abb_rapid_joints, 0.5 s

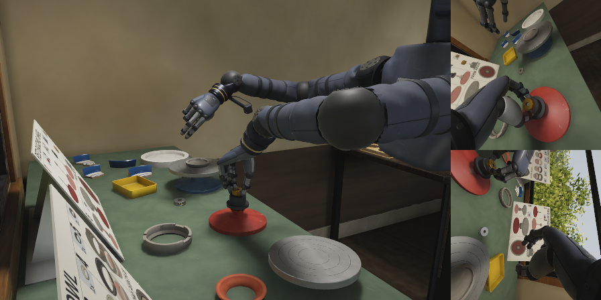R joints 53 68 -46 99 89 -45 -66, 620 -337 209, 65 -13 -75, 28 96 7, 44, tips 15 17 124, 24 76 125, 6 76 125, -10 41 65, -22 39 59. L joints 85 14 -99 98 59 -51 45, 500 -105 98, 0 0 -100, -64 77 0, 22, tips 14 -28 124, 24 -65 125, 7 -64 125, -10 -41 57, -22 -42 52. Torso joints 676. Base. Camera 644 800 434, -12 -96 -24, -99 12 0
T_ROB_R: MoveAbsJ [53.2,67.9,-46.5,98.9,89.4,-45.0,-65.9], vmax, fine, tool0;
T_ROB_R: g_MoveTo 43.6;
T_ROB_R: Set_thumb [14.8,17.3,124.2];
T_ROB_R: Set_index [24.3,75.9,124.9];
T_ROB_R: Set_middle [6.4,75.9,125.4];
T_ROB_R: Set_ring [-10.0,40.6,65.4];
T_ROB_R: Set_little [-21.7,39.4,59.4];
T_ROB_L: MoveAbsJ [85.5,14.1,-99.3,97.5,58.5,-51.3,45.0], vmax, fine, tool0;
T_ROB_L: g_MoveTo 21.8;
T_ROB_L: Set_thumb [13.7,-27.6,123.9];
T_ROB_L: Set_index [23.7,-64.5,125.5];
T_ROB_L: Set_middle [6.5,-64.1,125.0];
T_ROB_L: Set_ring [-10.3,-41.4,56.6];
T_ROB_L: Set_little [-21.8,-41.6,51.6];
Set_torso [675.7];
Set_base [0.0,0.0,0.0];

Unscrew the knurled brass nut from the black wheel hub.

T_ROB_R: MoveAbsJ [53.1,67.9,-46.5,98.8,89.5,-44.9,-66.1], vmax, fine, tool0;
T_ROB_R: g_MoveTo 43.5;
T_ROB_R: Set_thumb [14.8,17.8,123.7];
T_ROB_R: Set_index [24.3,76.6,124.9];
T_ROB_R: Set_middle [6.4,75.8,125.4];
T_ROB_R: Set_ring [-10.0,40.6,65.2];
T_ROB_R: Set_little [-21.4,39.4,58.7];
T_ROB_L: MoveAbsJ [80.1,-0.7,-94.4,92.2,43.9,-94.6,102.4], vmax, fine, tool0;
T_ROB_L: g_MoveTo 6.8;
T_ROB_L: Set_thumb [17.3,-43.3,119.1];
T_ROB_L: Set_index [22.2,-55.7,123.0];
T_ROB_L: Set_middle [6.3,-56.0,121.9];
T_ROB_L: Set_ring [-10.4,-42.5,56.0];
T_ROB_L: Set_little [-21.7,-41.5,50.7];
Set_base [-0.1,0.0,0.0];
